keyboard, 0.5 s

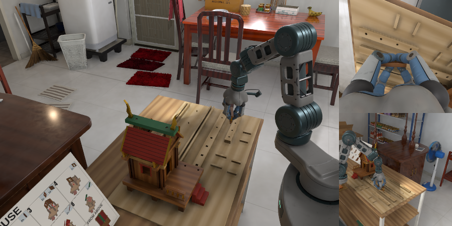R 281 754 1062, -3 100 9, -79 4 -61, 2, tips 0 -10 156, 10 0 157, 0 12 157, -12 0 155. Base. Camera 870, -1 57 82, 100 2 0

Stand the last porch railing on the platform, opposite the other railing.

> a72 r23 s114 i1 q27 x2 thumb 0 1 -1 index -1 0 -1 middle 1 -3 -1 ring 1 0 -1
